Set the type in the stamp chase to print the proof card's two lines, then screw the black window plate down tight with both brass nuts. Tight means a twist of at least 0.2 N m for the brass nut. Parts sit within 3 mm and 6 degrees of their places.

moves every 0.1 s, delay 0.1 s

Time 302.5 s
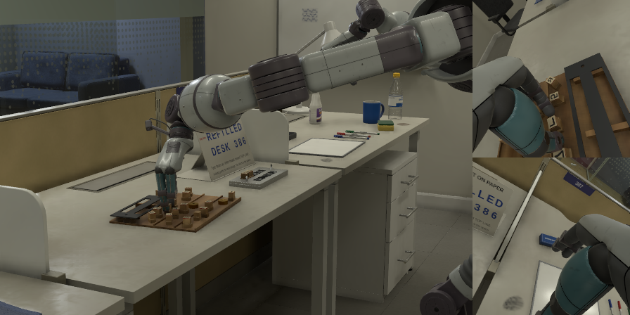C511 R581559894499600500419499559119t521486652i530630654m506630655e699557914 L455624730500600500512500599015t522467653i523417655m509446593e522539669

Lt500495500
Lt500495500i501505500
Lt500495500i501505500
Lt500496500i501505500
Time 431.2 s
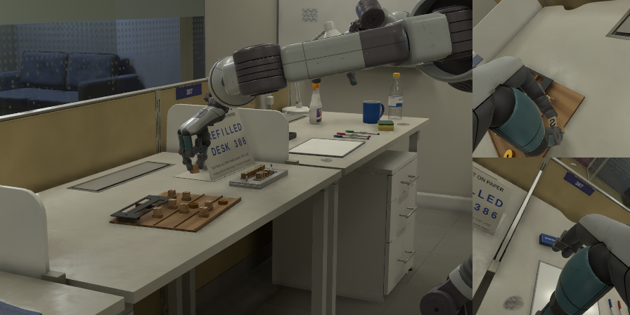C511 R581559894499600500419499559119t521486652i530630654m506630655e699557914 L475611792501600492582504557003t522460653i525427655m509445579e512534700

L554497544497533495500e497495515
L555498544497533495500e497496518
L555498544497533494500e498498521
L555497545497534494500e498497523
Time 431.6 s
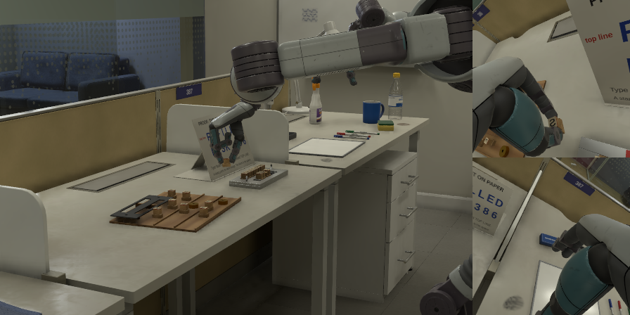C511 R581559894499600500419499559119t521486652i530630654m506630655e699557914 L497609809502599486599500513003t522460653i525427655m509445579e511533707

L555499544497533493500e498496524
L552502542497530493500e499499526
L546504538498526494500e500501526
L536511530499518495500e501506523
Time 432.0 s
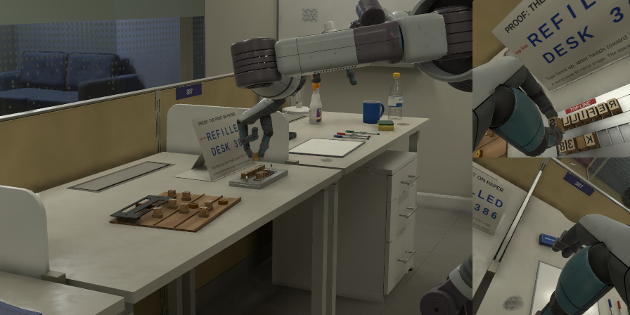C511 R581559894499600500419499559119t521486652i530630654m506630655e699557914 L518610826503598480595491471003t522460653i525427655m509445579e511532719

L525516521500510497500e502509518
L513517511
L504514504
L500508500
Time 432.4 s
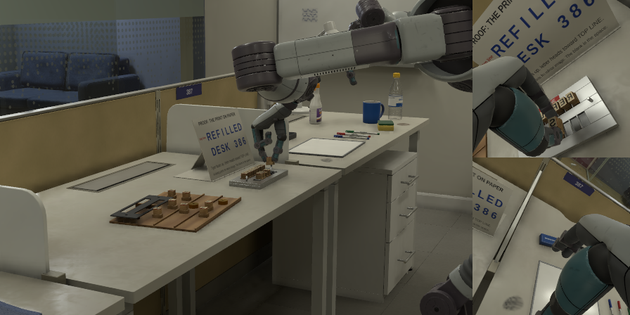C511 R581559894499600500419499559119t521486652i530630654m506630655e699557914 L525616831503598480592489462003t522460653i525427655m509445579e511536724

hold
L500500500
hold
hold
L499501500501499501500t503487497m500499500
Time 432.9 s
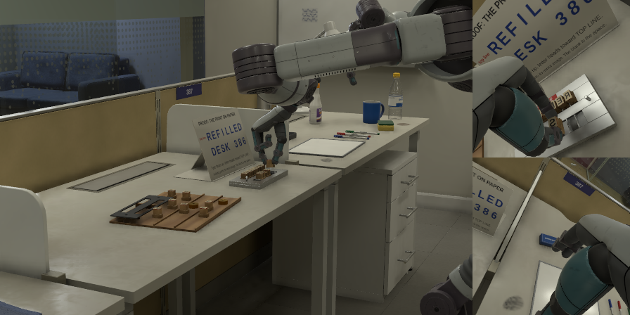C511 R581559894499600500419499559119t521486652i530630654m506630655e699557914 L525617831504598480592489462003t522460653i525427655m509445579e511536724

L498501500502497503500
L498503499501496504500
L500505499
L500506499
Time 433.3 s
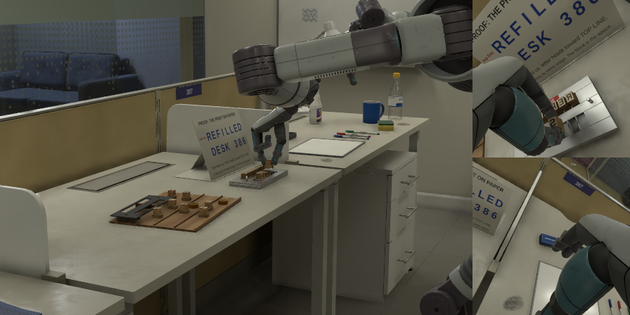C511 R581559894499600500419499559119t521486652i530630654m506630655e699557914 L524618831501598482594493466004t523460653i525427655m509444579e512537725

L500506499
L500506499
L500507499
L500506499
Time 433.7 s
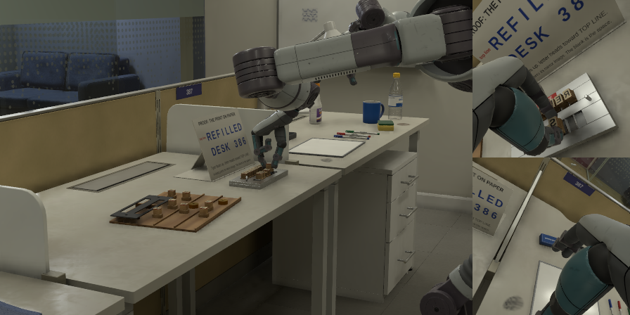C511 R581559894499600500419499559119t521486652i530630654m506630655e699557914 L524620831501598481594493466004t523460653i525427655m509444579e512539725

L500505500
L499504501
L499503502
L499502501503500501500e500500498
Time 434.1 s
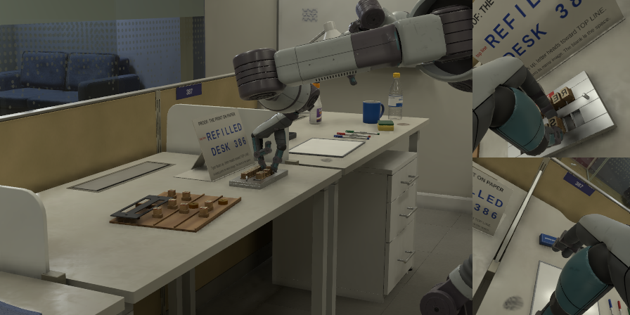C511 R581559894499600500419499559119t521486652i530630654m506630655e699557914 L524622831501598481594493466004t523460653i525427655m509444579e512540725

L500502499508500501500e499500486
L500502496511500501500
L500503495511500501500
L499503496509500500500
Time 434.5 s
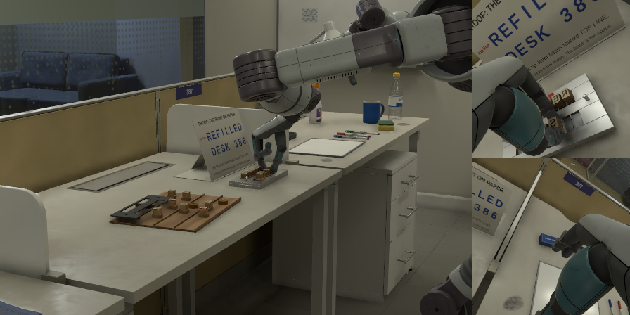C511 R581559894499600500419499559119t521486652i530630654m506630655e699557914 L524623830499600493594499466004t522460653i525427655m509444579e512541718

L500502498506500499500
L500501499503500499500
hold
hold
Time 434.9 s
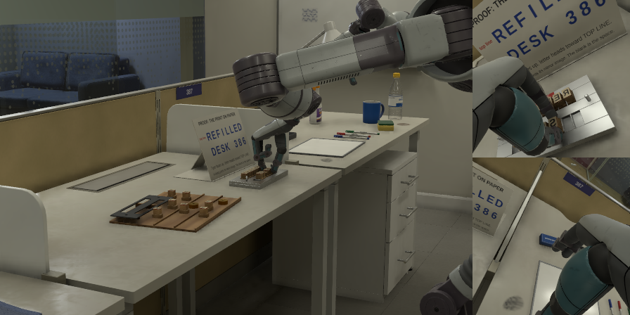C511 R581559894499600500419499559119t521486652i530630654m506630655e699557914 L524623830500600499594500465004t522460653i525427655m509444579e512542714

hold
Lt502493498i500507498
Lt500499500i500501500
Lt500501500i500499500
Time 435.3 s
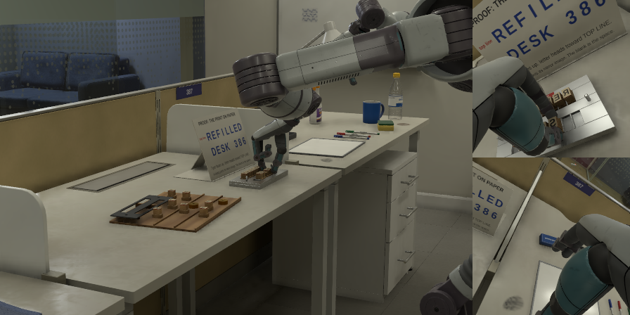C511 R581559894499600500419499559119t521486652i530630654m506630655e699557914 L524623830500600499594500465005t522461653i524427655m509444579e512542714

L500500499
Lt500501500i500499500
hold
Lt501504500i500496500
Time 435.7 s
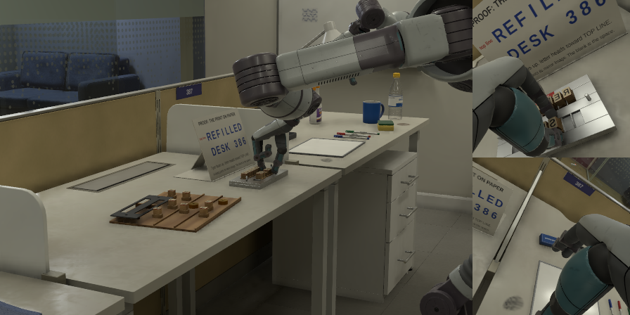C511 R581559894499600500419499559119t521486652i530630654m506630655e699557914 L524623830500600499594500465007t522462653i525425655m509444579e512542714

Li500496499
Lt500503500m500501502
Lt499500500
Lt499498500i499497501
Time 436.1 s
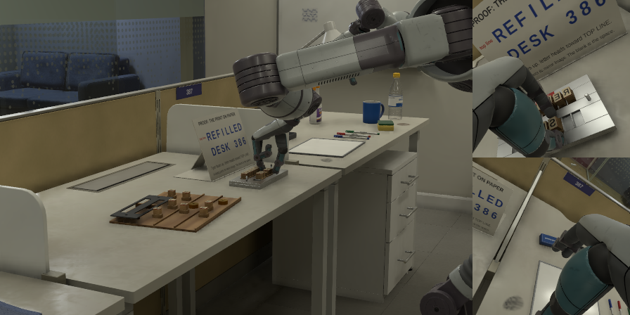C511 R581559894499600500419499559119t521486652i530630654m506630655e699557914 L524623830500600499594500465012t522466653i525422654m509445580e512542714

L501501500t500498500
hold
hold
L500500500i500498500
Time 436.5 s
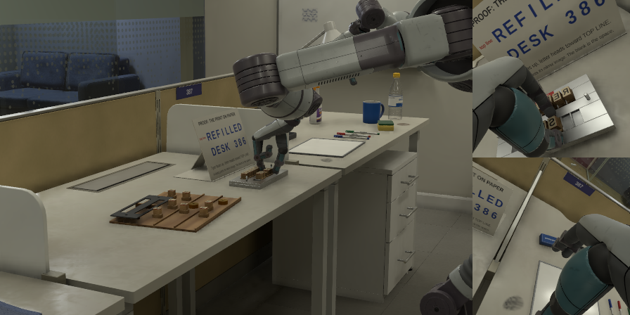C511 R581559894499600500419499559119t521486652i530630654m506630655e699557914 L525623830500600499594500465010t522464653i524421655m509445581e512542714

hold
hold
hold
L500494500
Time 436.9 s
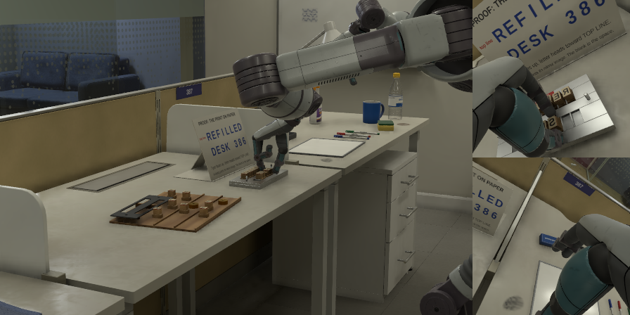C511 R581559894499600500419499559119t521486652i530630654m506630655e699557914 L525623830500600499594500465011t522464653i524420655m509445581e512542714

L499487500
L496479497500501500500m500500503
L491476493500504500500m500501507e497483485
L482479485500514500500i499501500m500501509e498477466
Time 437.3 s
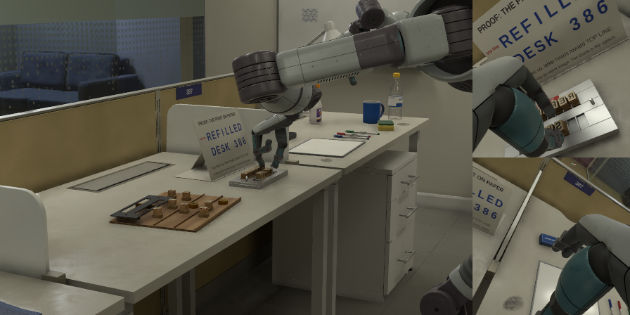C511 R581559894499600500419499559119t521486652i530630654m506630655e699557914 L523616828500600499593500464011t522464653i524419655m509446584e512538711

L475486479500524499500t499500500e501477449
L470493474500532499500e505479439
L470497474500536499500m500500503e508479441
L471499475500538499500m500499503e509478449
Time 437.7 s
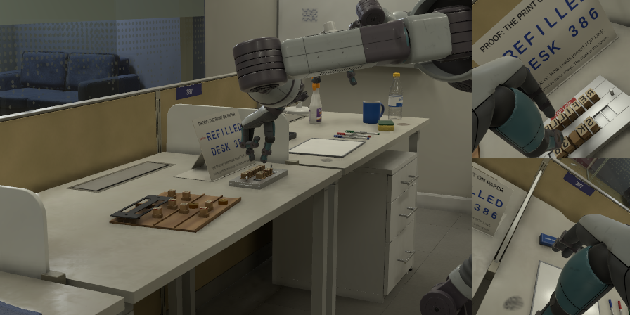C511 R581559894499600500419499559119t521486652i530630654m506630655e700557914 L513612819500600498571499430010t521464653i523420655m509446591e513529690

L473499477501537499500e508474461
L476500480501532499500e506476472
L479498483501527499500e505481481
L481500485501524498500e503486489
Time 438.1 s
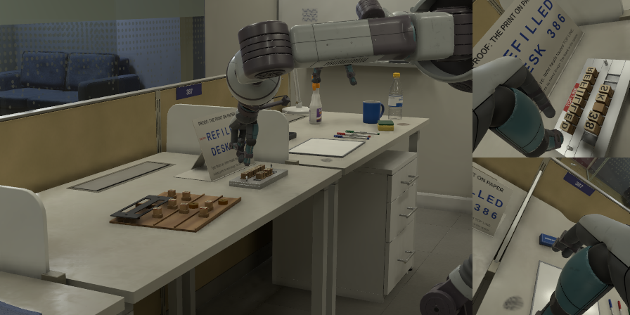C511 R581559894499600500419499559119t521486652i530630654m506630655e699557914 L503612811499600498533499406011t521464653i523420655m509445593e516520678

L481501485501523499500
L482501486500523499500
L483500486500523499500e501497497
L483500486500523499500e500503501
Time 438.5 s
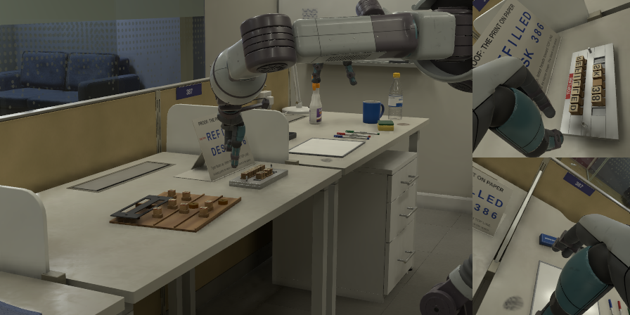C511 R581559894499600500419499559119t521486652i530630654m506630655e699557914 L496612805500600499501499400011t521464653i523420655m509445593e516518676

L481501485500524499500e500509501
L479501483499527499500
L477502481499530499500
L474501479499534500500
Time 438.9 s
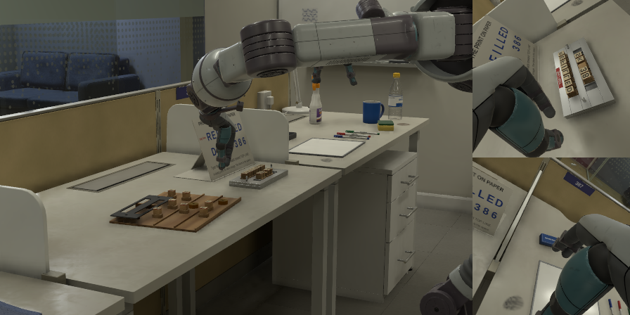C511 R581559894499600500419499559119t521486652i530630654m506630655e699557914 L488612798500600500464500407011t521464653i523420655m509445593e516522677

L473501477499537499500e493511526
L472500477499539499500e491507534
L472501477499539499500e491505538
L472502476498539500500e491505541
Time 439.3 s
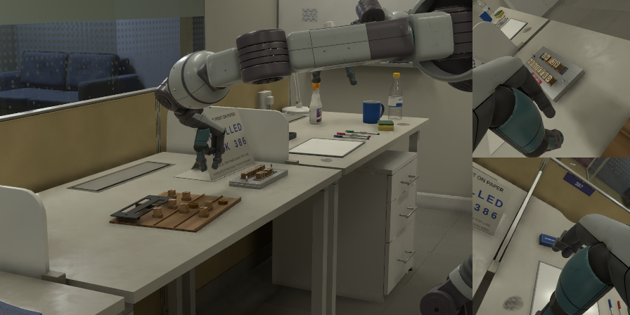C511 R581559894499600500419499559119t521486652i530630654m506630655e699557914 L477612789500600502422501438011t521464653i523420655m509445593e513526688

L471501476498539500500e491503545
L471501476498540500500e494502544
L472502477497539501500e495501543
L473503477497537501500e496500541
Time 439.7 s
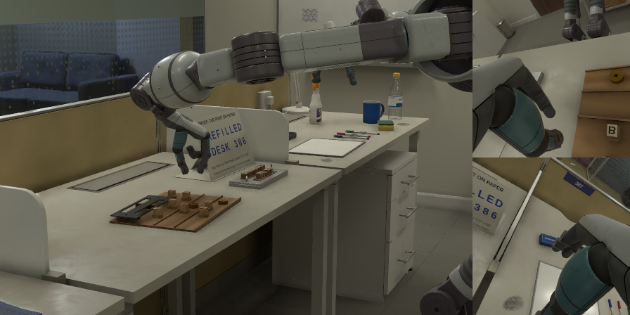C511 R581559894499600500419499559119t521486652i530630654m506630655e699557914 L465612779501600503401501487011t521464653i523420655m509445593e511528704

L473505478497534501500e498500537
L473508478497527501500e500502530
L478512481497519501500e500505524
L486513487498510502500
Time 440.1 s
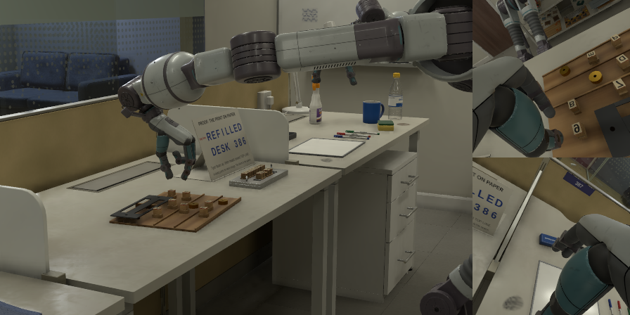C511 R581559894499600500419499559119t521486652i530630654m506630655e699557914 L455615771502600502403501526011t521464653i523420655m509445593e510529716

L493511494498504502500
L498507498
hold
hold
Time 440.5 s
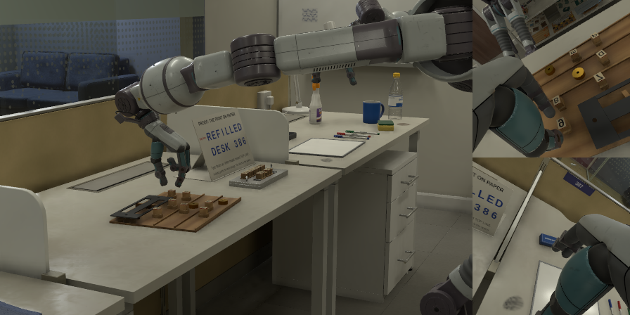C511 R581559894499600500419499559119t521486652i530630654m506630655e699557914 L453618769500600501404500529011t521464653i523420655m509445593e510530717

hold
L500502497t500501500i500499500
L501505495t500502500i499498500
L501509495
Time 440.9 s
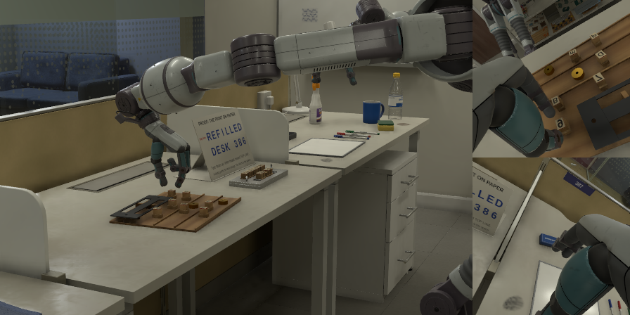C511 R581559894499600500419499559119t521486652i530630654m506630655e699557914 L453619768500600500404500529012t521465653i523419655m509445593e510530716

L501512498i500499500
L501512500
L500509501499500500500
L500504500
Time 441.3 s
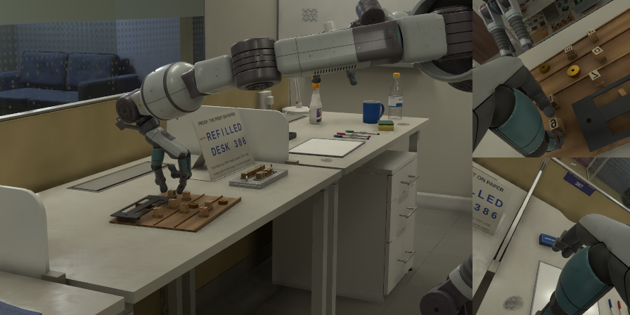C511 R581559894499600500419499559119t521486652i530630654m506630655e699557914 L453624768500600500404500529013t521466653i523419655m509445593e511533717

hold
L500500499
hold
hold
Lt500496500i500504500
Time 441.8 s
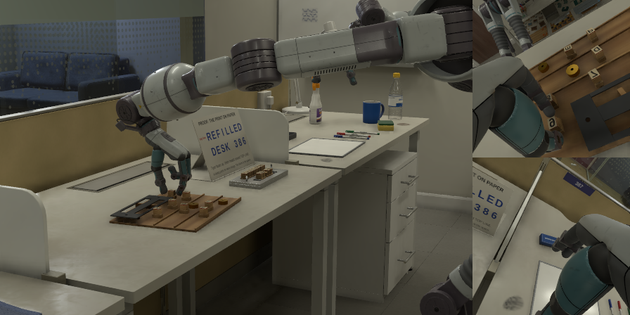C511 R581559894499600500419499559119t521486652i530630654m506630655e699557914 L453624767500600500404500529013t521466653i523419655m509445593e511533718

Lt500495500i500506500
Lt500495500
Lt500495500i501506500
Lt500495500i501506500
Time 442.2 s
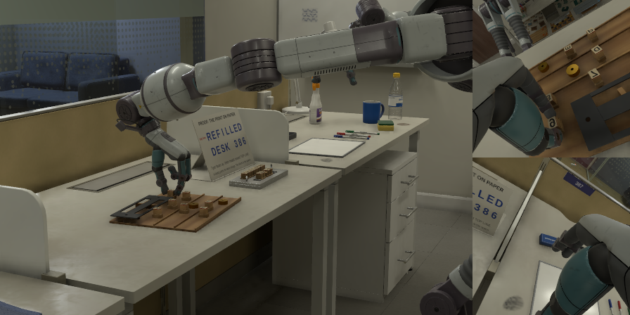C511 R581559894499600500419499559119t521486652i530630654m506630655e699557914 L453624767500600499404500529006t521461653i524424655m509445593e511533718

Lt501498499i501503499
Lt501493498i501508497m500501497
Lt502488496i502512495m500501496
Lt501486496i502513496
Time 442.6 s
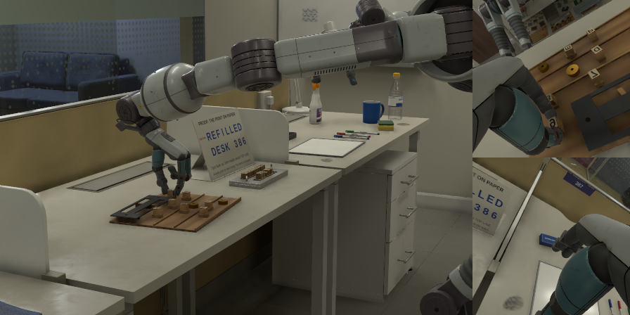C511 R581559894499600500419499559119t521486652i530630654m506630655e699557914 L453624767500600499404500529003t521460653i524426655m509446591e511533718

Lt501485496i502513496m500500496
Lm500500496
Lt502487496m500500496
Lm500500496
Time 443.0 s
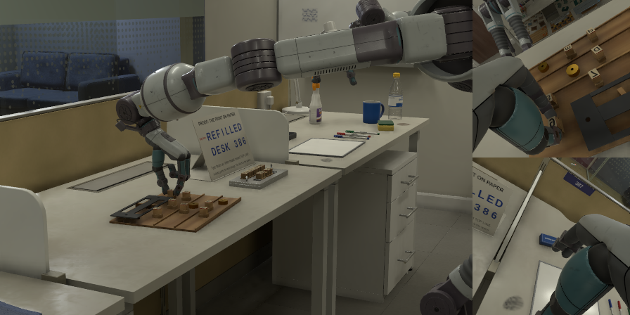C511 R581559894499600500419499559119t521486652i530630654m506630655e699557914 L453624767500600499404500529002t521459653i524426655m509446586e511533718

hold
L500496500m500500496
L500490500
L501482501500499500500m500500497
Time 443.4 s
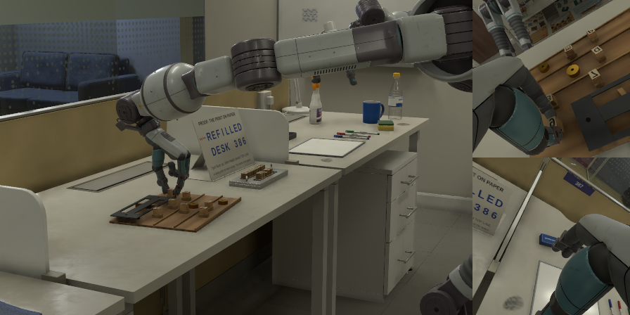C511 R581559894499600500419499559119t521486652i530630654m506630655e699557914 L453622768500600500404500529002t521459653i524426655m509446581e511532717

L504476503500497500500m500499497e498485490
L510475507500491500500e498485486
L517481512499481499500e500490482
L522488516499472499500e501496476
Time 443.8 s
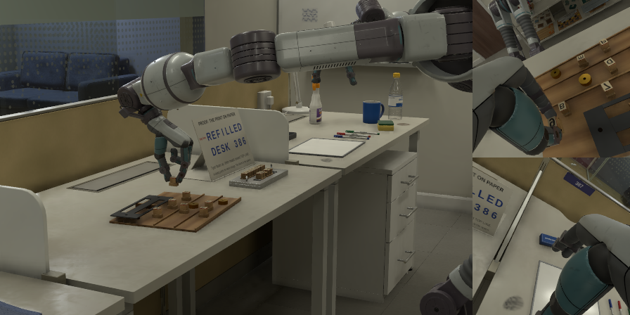C511 R581559894499600500419499559119t521486652i530630654m506630655e699557914 L457613770500600499401500516003t521459653i524426655m509445579e510527711

L524494517499465499500e502499469
L524495518499462499500e504499463
L525496518499461499500e506498460
L525497518499461500500e507498458
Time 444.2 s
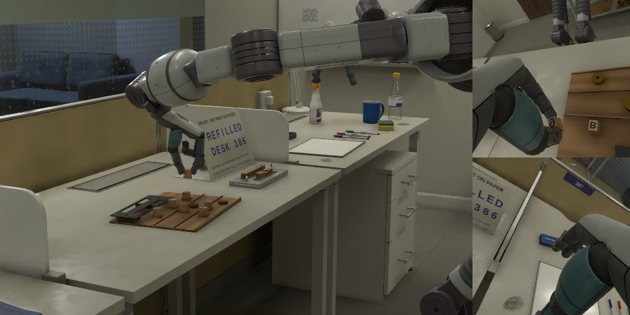C511 R581559894499600500419499559119t521486652i530630654m506630655e699557914 L467611777501600495406499467003t521459653i524426655m509445579e511526698

L525497518500460501500e508495456
L526499518500460501500e510495456
L525498518500460501500e510493460
L525497518500461501500e510491464
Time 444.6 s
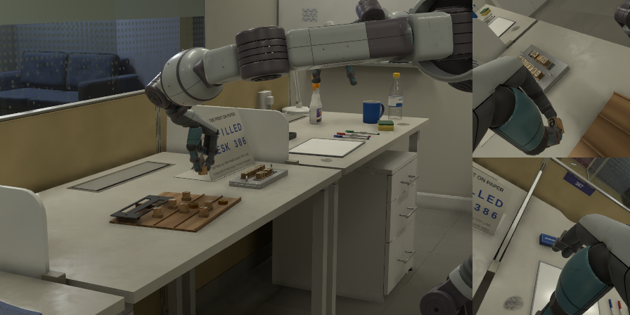C511 R581559894499600500419499559119t521486652i530630654m506630655e700557914 L477610785502600492437495422003t521459653i524426655m509445579e515523683

L524498518500462502500e510489468
L523499517499464502500e508487476
L521498516499467502500e505481485
L520499514499470502500e503480491
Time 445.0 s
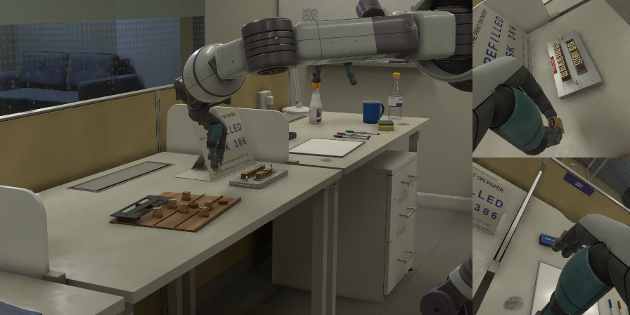C511 R581559894499600500419499559119t521486652i530630654m506630655e700557914 L487609791504599490483490402003t521459653i524426655m509445579e517517674

L519499514500472502500e502481495
L518499513499474503500
L517499512499475503500
L517499513499475503500e499503502
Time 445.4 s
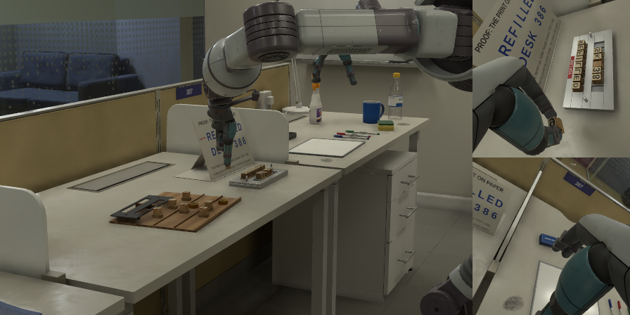C511 R581559894499600500419499559119t521486652i530630654m506630655e700557914 L494609796505599489520488403003t521459653i524426655m509445579e517510673

L518500513498474503500e499517501
L518500514498473503500e497523507
L519499515497469504500e495527515
L523501517497465504500e492525527
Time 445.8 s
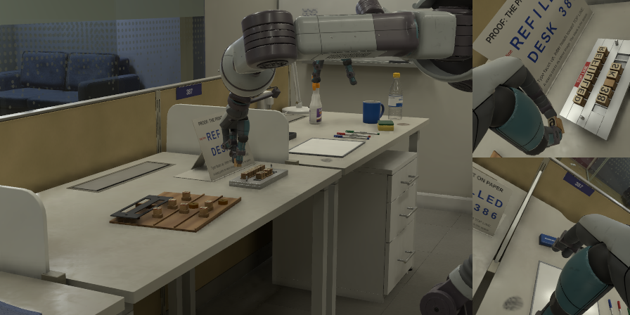C511 R581559894499600500419499559119t521486652i530630654m506630655e699557915 L501609802506599487556486418003t521459653i524426655m509445579e516518676

L524501519497463505500e490520537
L523503519496465505500e488513546
L522509517496472504500e490513548
L521514515497481503500t503487496m500499500e493513542
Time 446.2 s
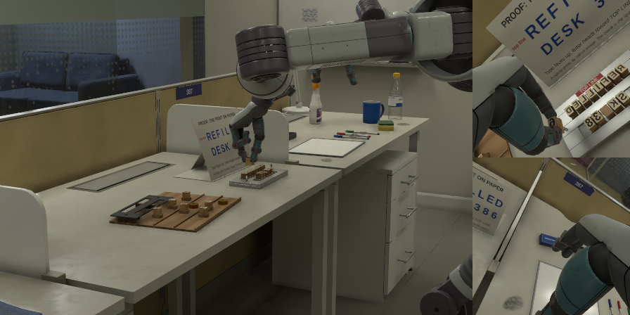C511 R581559894499600500419499559119t521486652i530630654m506630655e699557914 L511610809507599486588487453003t521459653i524426655m509445579e512525692

L514516510498489502500e496511529
L507516504e498507515
L501510500e500504506
L500504500
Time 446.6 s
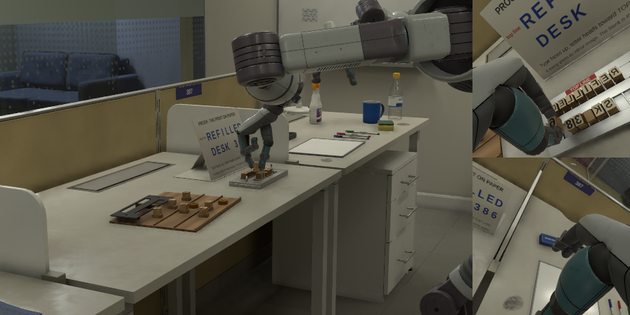C511 R580559894499600500419499559119t521486652i530630654m506630655e699557914 L514616811507599485592488463003t522459653i524426655m509444579e511528699

hold
hold
hold
L500501499500500501500
L500502498500500503500
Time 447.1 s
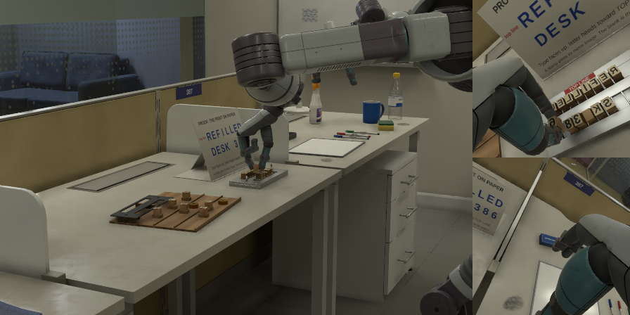C511 R581559894499600500419499559119t521486652i530630654m506630655e700557914 L514616811507599485592488462003t522459653i524426655m509444579e511529699

L500504498501500504500
L501505499
L501506499
L500506499
